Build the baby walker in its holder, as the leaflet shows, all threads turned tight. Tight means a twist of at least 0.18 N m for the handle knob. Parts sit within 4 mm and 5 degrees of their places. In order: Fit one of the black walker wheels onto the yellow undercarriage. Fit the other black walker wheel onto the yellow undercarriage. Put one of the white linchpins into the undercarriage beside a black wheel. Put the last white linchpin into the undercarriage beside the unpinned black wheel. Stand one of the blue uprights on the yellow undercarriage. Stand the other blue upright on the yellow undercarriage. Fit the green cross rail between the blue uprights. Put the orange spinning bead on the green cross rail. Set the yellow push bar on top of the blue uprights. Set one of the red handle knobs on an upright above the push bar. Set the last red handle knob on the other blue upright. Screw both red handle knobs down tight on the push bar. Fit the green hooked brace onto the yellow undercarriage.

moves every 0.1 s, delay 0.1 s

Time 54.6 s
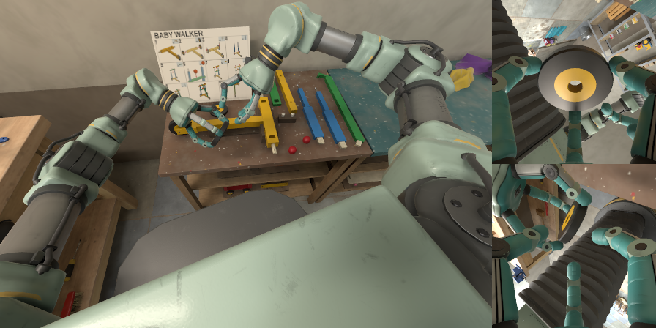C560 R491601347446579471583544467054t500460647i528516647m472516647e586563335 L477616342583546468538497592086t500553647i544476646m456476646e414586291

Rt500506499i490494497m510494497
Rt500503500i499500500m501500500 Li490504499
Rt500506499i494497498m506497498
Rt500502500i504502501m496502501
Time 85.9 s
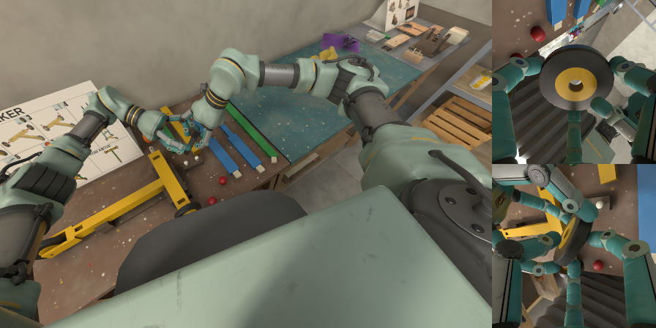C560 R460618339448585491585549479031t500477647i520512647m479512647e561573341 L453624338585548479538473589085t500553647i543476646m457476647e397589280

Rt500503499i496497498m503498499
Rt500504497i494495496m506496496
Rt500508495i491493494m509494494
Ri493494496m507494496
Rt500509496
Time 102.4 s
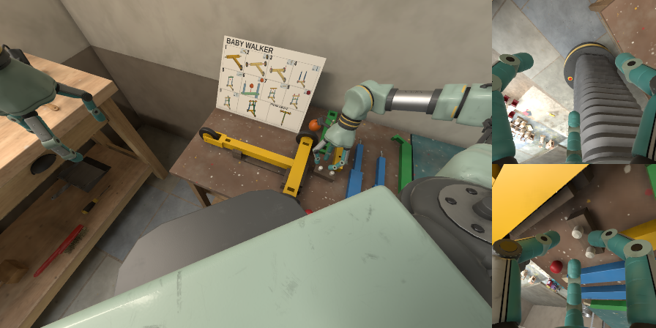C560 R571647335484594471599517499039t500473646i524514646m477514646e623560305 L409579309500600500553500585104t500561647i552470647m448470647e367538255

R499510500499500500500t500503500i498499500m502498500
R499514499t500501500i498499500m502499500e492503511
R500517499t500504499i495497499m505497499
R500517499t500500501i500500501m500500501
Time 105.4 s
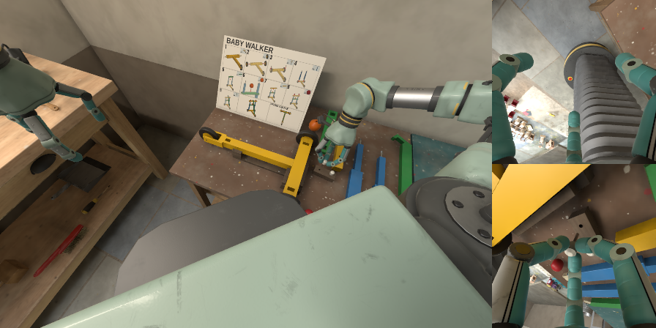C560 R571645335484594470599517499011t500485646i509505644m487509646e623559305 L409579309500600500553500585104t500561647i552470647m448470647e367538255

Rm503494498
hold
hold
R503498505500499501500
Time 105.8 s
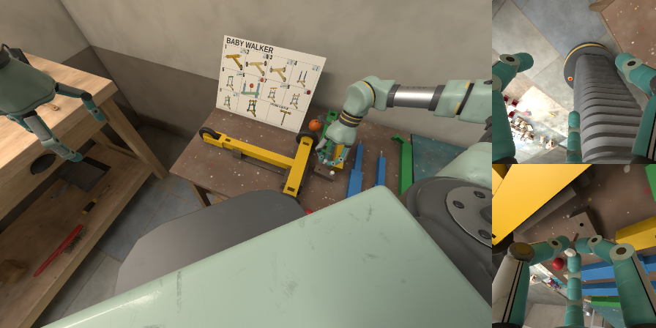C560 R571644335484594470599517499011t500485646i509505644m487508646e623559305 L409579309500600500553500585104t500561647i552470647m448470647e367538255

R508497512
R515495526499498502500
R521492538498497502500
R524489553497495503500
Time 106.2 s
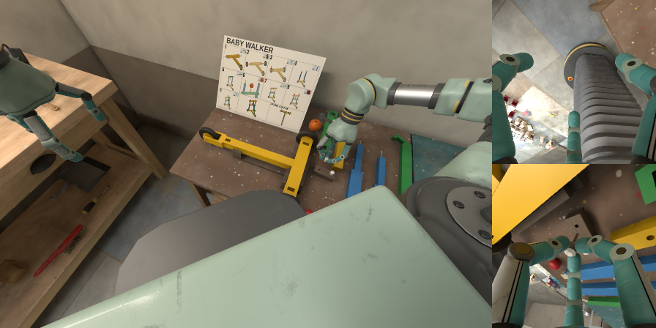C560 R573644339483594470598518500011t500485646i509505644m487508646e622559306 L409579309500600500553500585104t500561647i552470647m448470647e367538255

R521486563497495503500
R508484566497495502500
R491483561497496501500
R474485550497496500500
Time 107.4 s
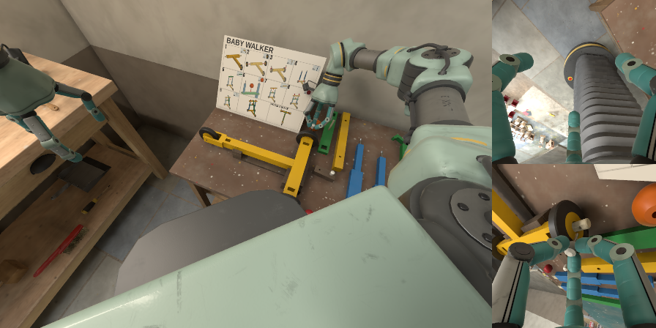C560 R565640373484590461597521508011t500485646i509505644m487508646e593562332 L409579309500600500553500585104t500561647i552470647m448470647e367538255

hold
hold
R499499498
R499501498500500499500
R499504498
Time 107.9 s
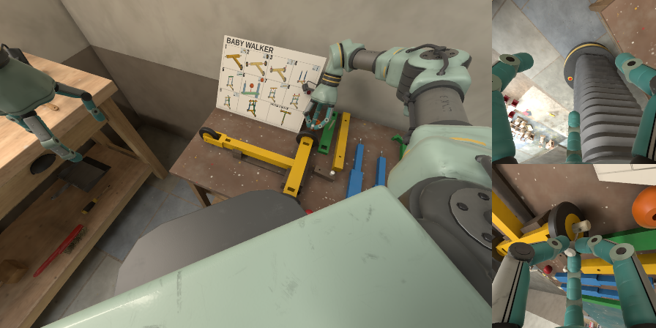C560 R565640373483590461597521508011t500485646i509505644m487508646e593562332 L409579309500600500553500585104t500561647i552470647m448470647e367538255

R499507498
R499509497501500499500
R499511497502500499500
R499513496505500497500
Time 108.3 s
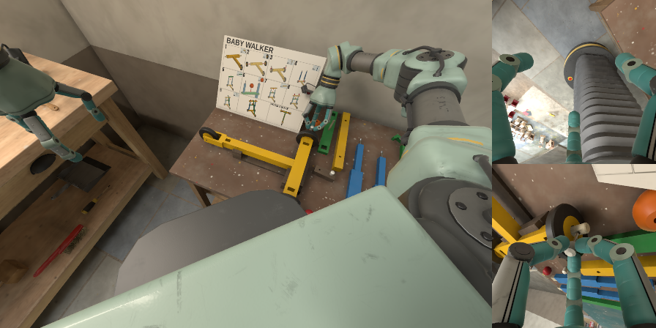C560 R565642373484591461598520508011t500485646i509505644m487508646e592564332 L409579309500600500553500585104t500561647i552470647m448470647e367538255

R499514495507500497500
R499512495507500497500
R499508496506500498500
R499504497
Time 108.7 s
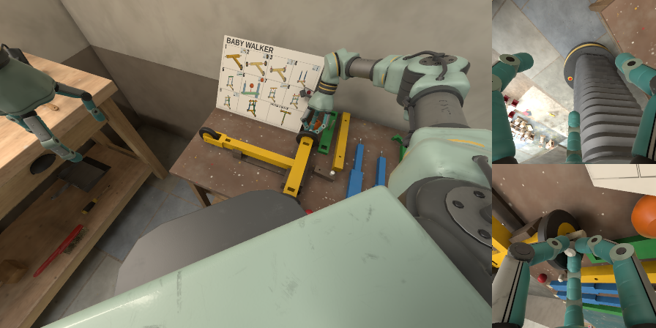C560 R564647372487593466598517509011t500485646i509505644m487508646e595565330 L409579309500600500553500585104t500561647i552470647m448470647e367538255

hold
hold
hold
Rt500503499m502495498
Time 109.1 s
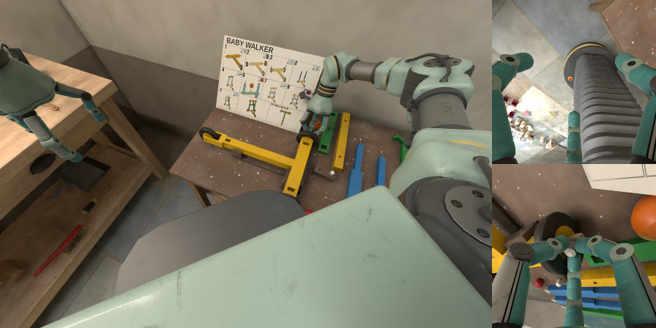C560 R564649372488594469598516509011t500485646i509505644m487508646e596565330 L409579309500600500553500585104t500561647i552470647m448470647e367538255

Rt500501499m501498499
Rt500499500i501500500m499500500
Rt500498500i502501500m498501500
Rt500497500i504502500m497502500
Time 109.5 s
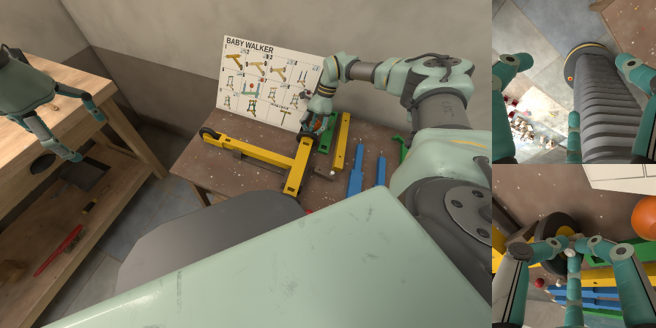C560 R564649372488594469598516509012t500484646i509505644m486509646e596565329 L409579309500600500553500585104t500561647i552470647m448470647e367538255

Rt500496500i505503501m496502500
hold
Ri504503501m496502500
Ri501501500m496501500
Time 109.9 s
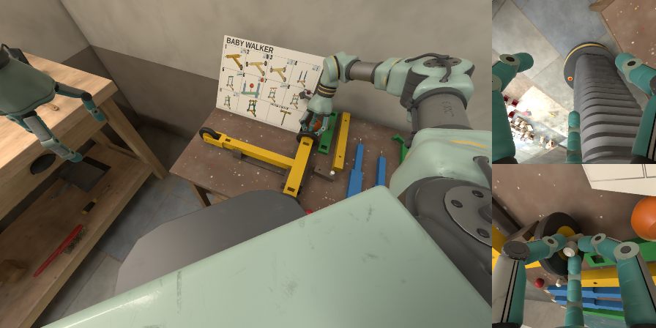C560 R564649372488594469598516509020t500481646i513507644m484511646e596565329 L409579309500600500553500585104t500561647i552470647m448470647e367538255

Rt500499500m496501501
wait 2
R501498498t500499500
R503498497m498499500
hold
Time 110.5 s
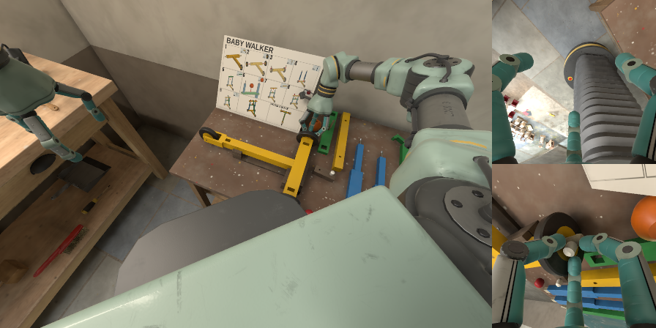C560 R564649372488594469598516509023t500480646i514508644m481512646e596565329 L409579309500600500553500585104t500561647i552470647m448470647e367538255

Rm499499500
hold
hold
hold
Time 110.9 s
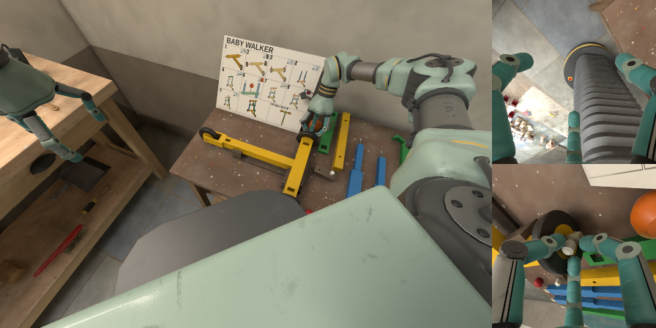C560 R565649372488594469598516509023t500479646i514508644m481511646e597565329 L409579309500600500553500585104t500561647i552470647m448470647e367538255

R501498498m499500501
hold
hold
hold
hold
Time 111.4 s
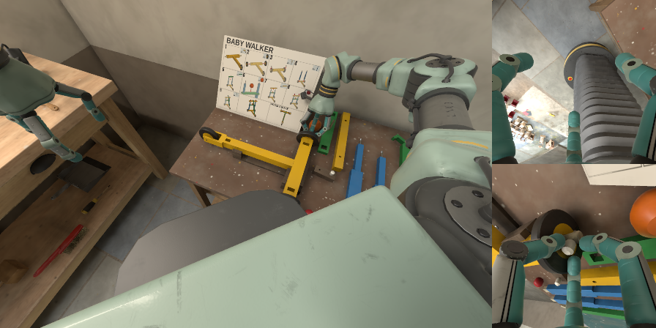C560 R566649371488594469598516509023t500479646i514508644m481511647e597565329 L409579309500600500553500585104t500561647i552470647m448470647e367538255

R499499498m500499500
R498499499
R496499499
R495498500
R494498501
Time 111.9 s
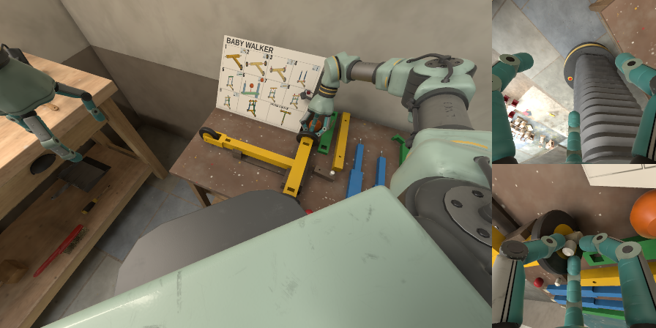C560 R565649372488594469598516509022t500479646i514508644m482511647e597565329 L409579309500600500553500585104t500561647i552470647m448470647e367538255

R494498501
hold
hold
Rm499499500
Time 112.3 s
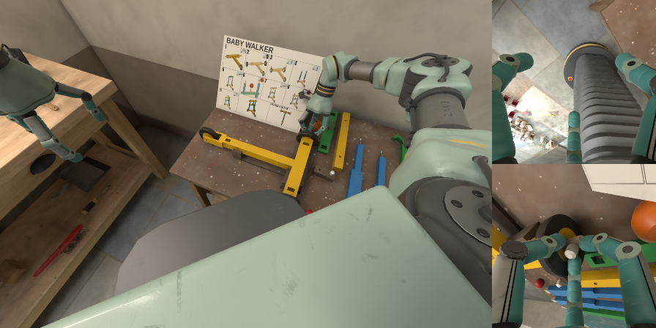C560 R564649372488594469598516510023t500479646i514508644m482511647e596565330 L409579309500600500553500585104t500561647i552470647m448470647e367538255

hold
hold
Rt500497500i504502501m496500500
R500498498i505503502m495500500
Ri506503502m495500500
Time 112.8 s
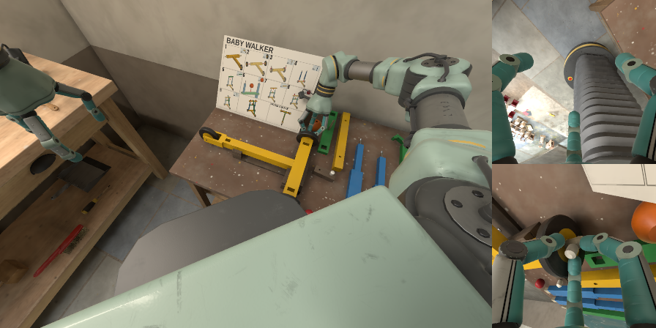C560 R564649372488594469598516510025t500478646i515509644m482512646e595565330 L409579309500600500553500585104t500561647i552470647m448470647e367538255

Rt500499501m495500501
R501498498t500499501m495500501
R501498498t500499501i501501501
R502497499
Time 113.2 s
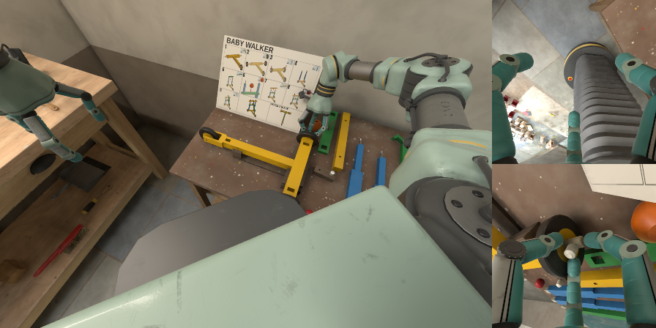C560 R564648372488594469598516510031t500477647i520511646m479512646e596565330 L409579309500600500553500585104t500561647i552470647m448470647e367538255

R502495500t500499500
R503491502
R503485504
R503478505m501500500
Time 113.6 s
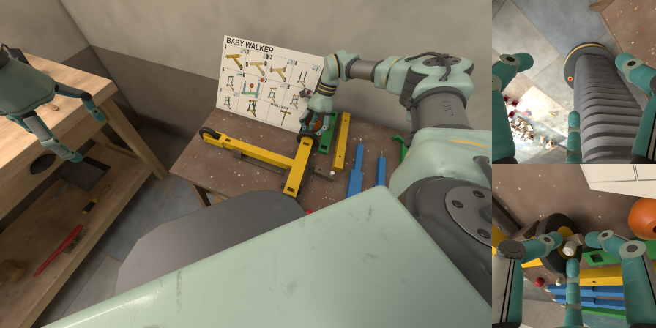C560 R565647373488594469598516509034t500476647i521512647m476512647e596565330 L409579309500600500553500585104t500561647i552470647m448470647e367538255

R502470505m503500500
R502460505
R501450503
R501441502
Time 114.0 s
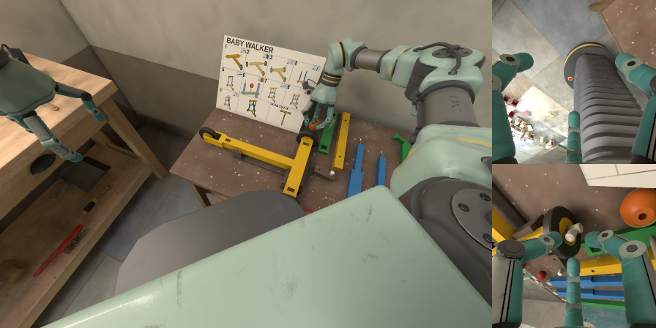C560 R566638375488594469598516509032t500475647i521512647m479512647e596561330 L409579309500600500553500585104t500561647i552470647m448470647e367538255

R501435500
R500435499
R499440498
R499450498
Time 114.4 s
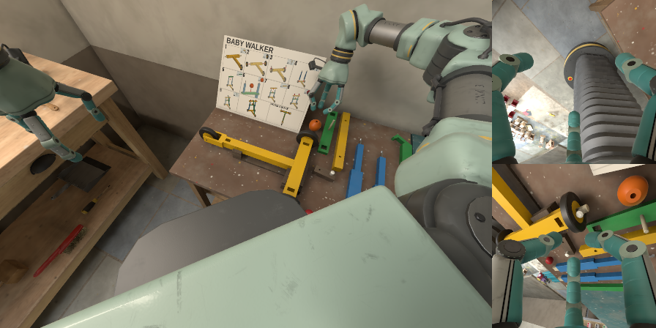C560 R566618376488594469598516509032t500475647i521512647m479512647e599551329 L409579309500600500553500585104t500561647i552470647m448470647e367538255

R499462498
R499475498
hold
R500494498
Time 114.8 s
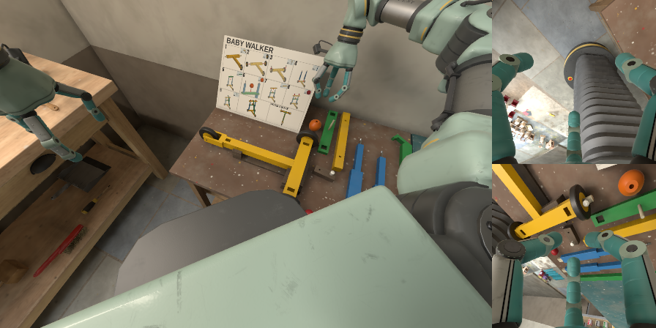C560 R566607376488594469598516509032t500475647i521512647m479512647e599545328 L409579309500600500553500585104t500561647i552470647m448470647e367538255

hold
hold
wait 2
B496495497
B489487491
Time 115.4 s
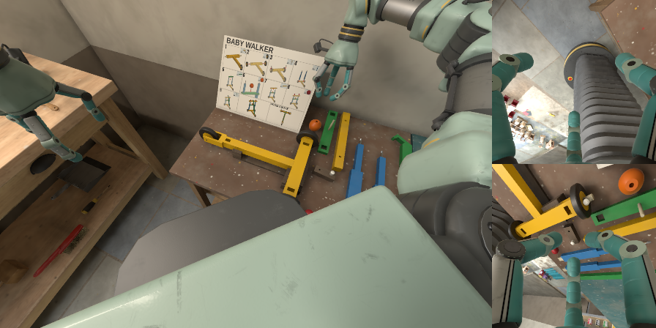C560 R566606376488594469598516509032t500475647i521512647m479512647e599544328 L409579309500600500553500585104t500561647i552470647m448470647e367538255

B479476483
B471467477
B464459471
B459454467
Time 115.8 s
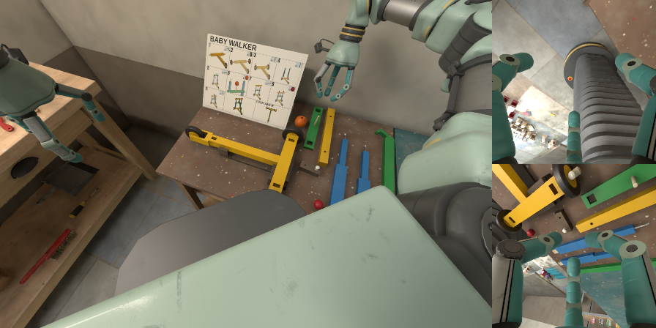C560 R567606375488594469598515509032t500475647i521512647m479512647e599544328 L410579308500600500553500585104t500561647i552470647m448470647e367537254

B455450464
B454448462
B454448462
B455450464
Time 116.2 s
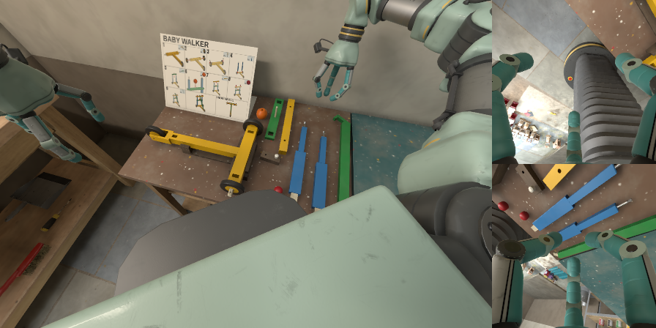C560 R566606375488594469598516509032t500475647i521512647m479512647e595544330 L409579309500600500553500585104t500561647i552470647m448470647e363538254

B459454467
B465460471
B472468477
B480477484
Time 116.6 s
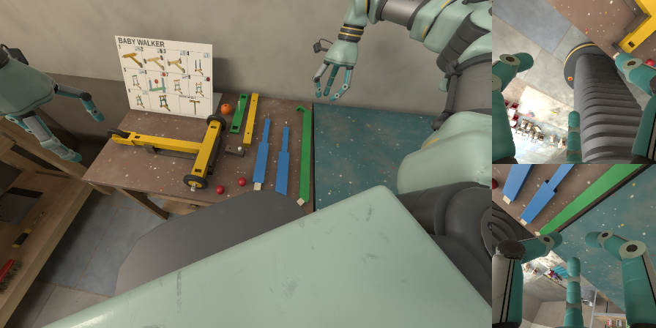C560 R565606376487594469598516509032t500475647i521512647m479512647e594544330 L408579309499600500553500585104t500561647i552470647m448470647e363538255

B489487491
B495493495
B496490494
B493480489
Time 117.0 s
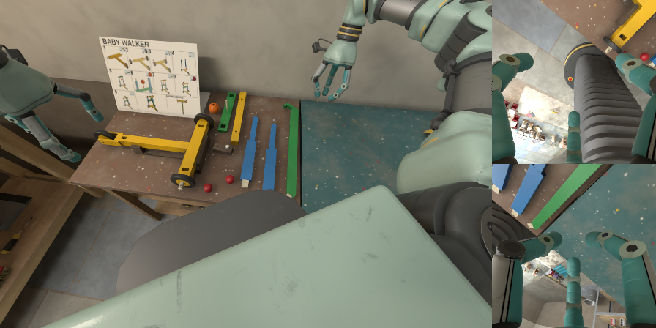C560 R565606376488594469598516509032t500475647i521512647m479512647e598544329 L407579310500600500553500585104t500561647i552470647m448470647e366538254

B488468482
B484457476
B480448471
B477442468
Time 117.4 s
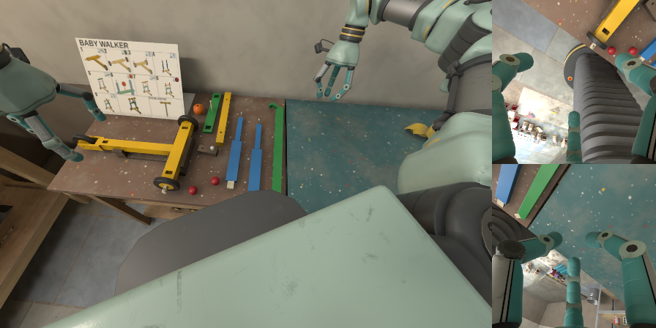C560 R567606375488594469598515509032t500475647i521512647m479512647e598544328 L410579309500600500553500585104t500561647i552470647m448470647e366537254

B475438465
B475437464
B475438464
B476441466
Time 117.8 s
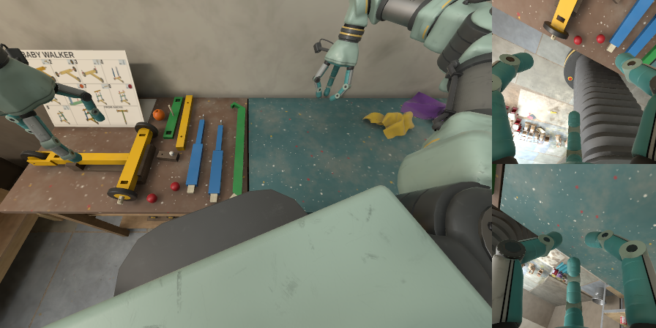C560 R566606375488594469598516509032t500475647i521512647m479512647e595544329 L409579309500600500553500585104t500561647i552470647m448470647e363538253

B478445469
B482452473
B485460477
B489471483
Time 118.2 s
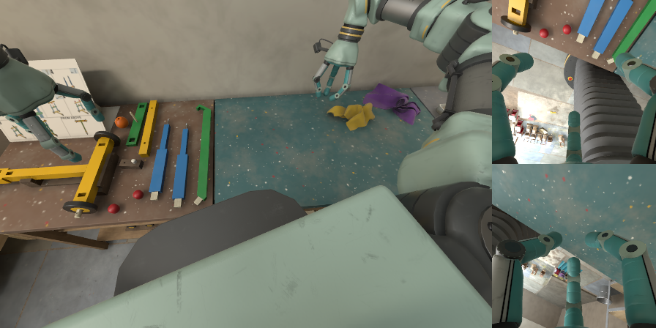C560 R565606375487594469598516509032t500475647i521512647m479512647e595544329 L408579309499600500553500585104t500561647i552470647m448470647e363538253

B493483490
hold
hold
hold
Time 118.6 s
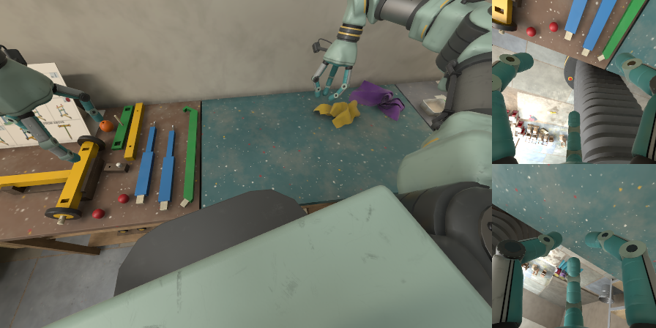C560 R564606376488594469598516509032t500475647i521512647m479512647e597544328 L407579309500600500553500585104t500561647i552470647m448470647e365538254

hold
hold
hold
hold
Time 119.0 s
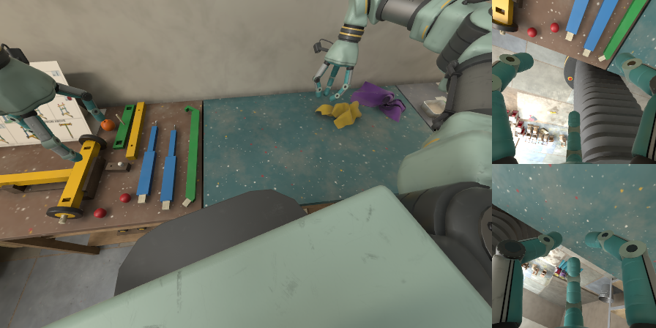C560 R566606375488594469598516509032t500475647i521512647m479512647e600544328 L409579309500600500553500585104t500561647i552470647m448470647e368538255

hold
hold
hold
hold
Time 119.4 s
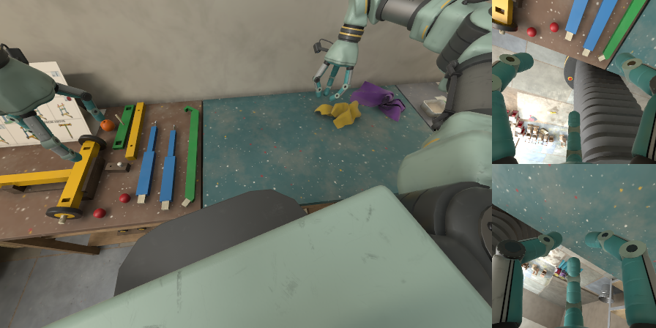C560 R566606376488594469598516509032t500475647i521512647m479512647e599544328 L409579309500600500553500585104t500561647i552470647m448470647e367538255

hold
L497503501501496500500t500494500i498501500m502501500
L493509504502492500500t500486500i491505500m509505500
L487520509504484499500t500486500i490506500m510506500
